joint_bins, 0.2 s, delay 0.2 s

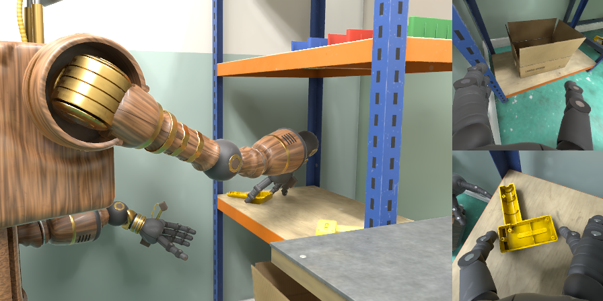R joints 59 -7 37 38 -98 1, 707 -10 547, -11 65 -76, 99 17 0, 109, tips 0 -64 145, 23 100 132, 0 62 146, -23 100 132. L joints -20 -3 112 49 -49 27, 482 90 402, 69 -58 -44, -65 -76 -4, 126, tips 0 76 145, 23 -74 147, 0 -74 147, -23 -74 147. Torso joints 358. Camera -234 -969 873, 63 76 -14, 77 -64 0

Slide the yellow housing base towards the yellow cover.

129 128 125 128 129 127 201 128 135 128 128 128 128 128 120 128 128 128 127 128 128 127 128 128 128 255 128 128 128 128 128 128 128 128 128 128 128 128 128
